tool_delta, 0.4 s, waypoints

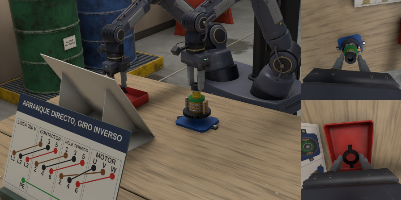R -169 691 1688, 0 100 0, 64 0 77, 53. L 124 606 1471, 0 100 0, -54 0 84, 43. Base. Camera 759, -2 41 91, 100 6 0

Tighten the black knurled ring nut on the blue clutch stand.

R499500500500501500492 L500499500500500500486 B501500500
